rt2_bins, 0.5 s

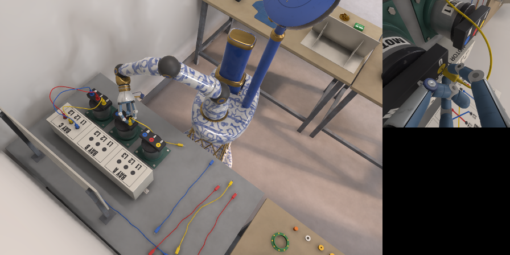R 363 -358 168, 68 52 -52, 49 22 85, 21, tips 0 28 101, 14 4 148, -11 6 146. Base. Camera 963 143 1488, -47 -13 -87, -42 91 8

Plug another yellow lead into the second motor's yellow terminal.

0 128 128 128 128 128 128 191 128 128 128 147 136 132 110 136 132 128 128 128
